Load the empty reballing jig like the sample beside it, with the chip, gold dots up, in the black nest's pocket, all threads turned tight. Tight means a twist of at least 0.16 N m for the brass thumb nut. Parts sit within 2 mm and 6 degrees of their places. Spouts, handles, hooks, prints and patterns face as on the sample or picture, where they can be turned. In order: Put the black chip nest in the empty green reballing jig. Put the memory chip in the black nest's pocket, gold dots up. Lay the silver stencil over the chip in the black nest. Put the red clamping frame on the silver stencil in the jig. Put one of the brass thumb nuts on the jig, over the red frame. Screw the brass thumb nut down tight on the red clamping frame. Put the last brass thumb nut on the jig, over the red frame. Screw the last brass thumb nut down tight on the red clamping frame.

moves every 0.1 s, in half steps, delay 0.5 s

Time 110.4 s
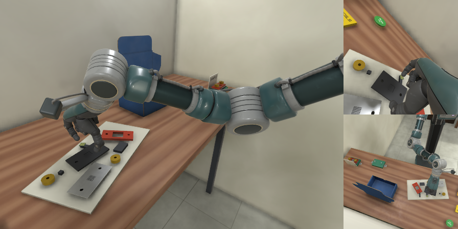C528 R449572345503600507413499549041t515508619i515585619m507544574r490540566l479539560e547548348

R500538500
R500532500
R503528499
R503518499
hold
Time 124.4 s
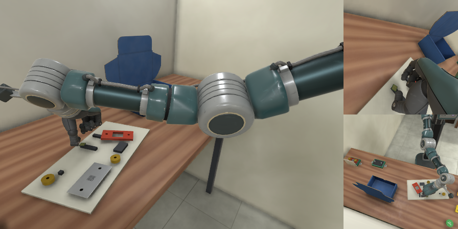C528 R441579355500600500496500600014t517526606i517567607m506544575r490540566l479539560e526535327

hold
Rt501505500i501495500
hold
Ri500495500
Rt500502500i500495500
Ri500496500
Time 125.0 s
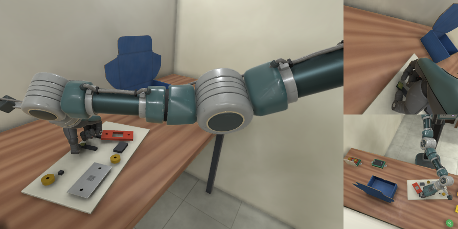C528 R440583355500600500498500600014t517526606i517567607m506544575r490540566l479539560e526534328

Rt500502500i501495500
Rt500503500i501495500
Rt500504500i500495500
Rt500504500i500495500
Rt500503500i500495500
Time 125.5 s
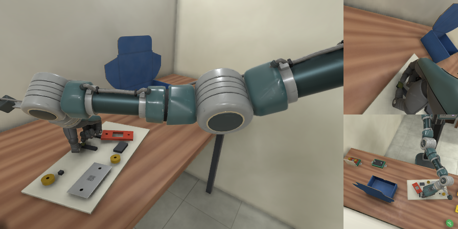C528 R440583355500600500498500600006t518531606i518561608m506544575r490540566l479539560e526534327

Rt500503500
Rt500503500
Rt500503500i500499500
Rt500504500
Rt500505500
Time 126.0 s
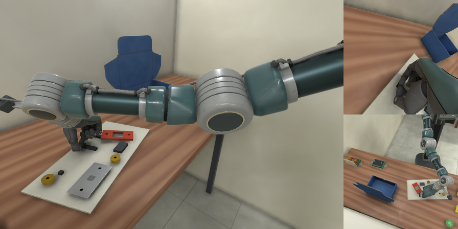C528 R440583355500600500498500600000t518536606i519553608m506543574r490540566l479539560e526534327

Rt500501499i500498499
R503500497t501504497i501495497m500500497r500500497l500500498
hold
R503494497m500500497r500500497l501500497
R503486499m500500497r500500497
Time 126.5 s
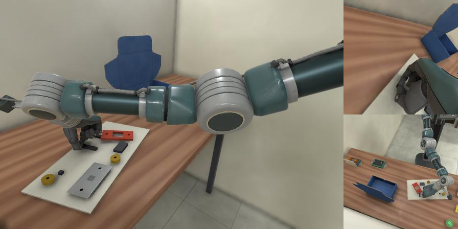C528 R440583355500600500498500600000t517540607i519552608m506543574r490540566l479539560e526534327

R503476499m500500497r500500497l501501497e496488511
R503468499m500500497r500500497e495484515
R503468499m500500497r500500497l500500498e494486511
Rm500500497r500501497l500500498e495492503
Rm500500497l500501498
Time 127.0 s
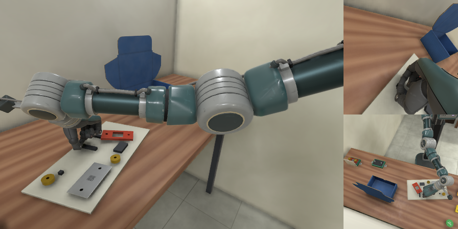C528 R440583355500600500498500600000t518540606i519551607m506544571r490540563l479539557e526534328

Rm500501498
Rt500502499i500498499r499501499l500501499
Rm500500501r499501500l500500501
Rt500501499i500499499r500501501
R503498497m500499502r500500502
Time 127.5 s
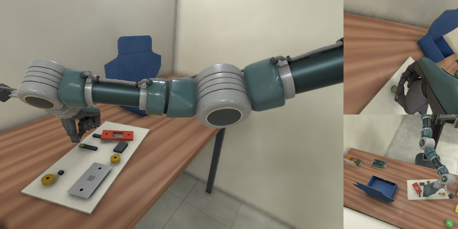C528 R440578355500600500498500600000t518540606i519551607m507544566r490541558l479540553e526533330

Rl500500501
hold
Rm500500501r500500501
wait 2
Rt500500499i500500499m500500501l501500501
Rt500495500i499507500m500500502r500500502
Rt500489501i498514501m500500505l500500503
Rt500488502i498515501m500500505r500500502
Rm500500504r500500502
Rt500496500r500500502l500500502
Rt500499499r500500502
Ri500499500r500500502
